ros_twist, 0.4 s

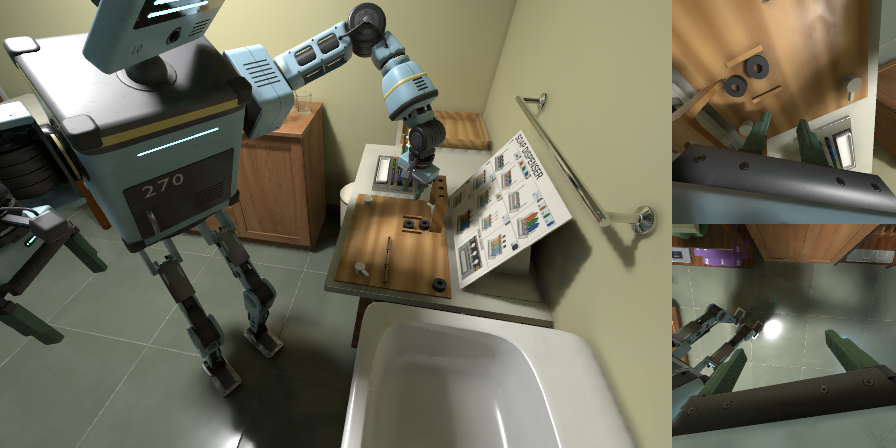R 363 -273 296, 10 12 -99, 75 -66 -1, 110. L 418 532 100, -16 13 -98, -98 8 17, 38. Base. Camera 823 -210 657, -54 54 -64, 72 70 -1

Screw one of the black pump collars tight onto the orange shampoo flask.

right_twist: {linear: {x: 0.000, y: 0.000, z: 0.000}, angular: {x: 0.00, y: 0.00, z: 0.00}}
right_gripper: {position: 0.110}
left_twist: {linear: {x: 0.068, y: -0.090, z: -0.060}, angular: {x: -0.12, y: -0.38, z: 1.39}}
left_gripper: {position: 0.038}
cmd_vel: {linear: {x: 0.000, y: 0.000}, angular: {z: 0.000}}
